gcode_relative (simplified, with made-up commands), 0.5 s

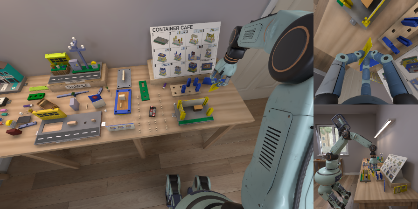R 540 -88 907, 0 0 -100, 92 40 0, 1, tips 0 -11 146, 6 4 146, -5 4 146. Base. Camera 45 213 1448, 54 2 -84, 4 -100 0

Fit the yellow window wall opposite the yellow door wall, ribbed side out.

G91 G1 X-42.0 Y17.8 Z21.6 A-0.7 B0.9 C34.4 S0.0
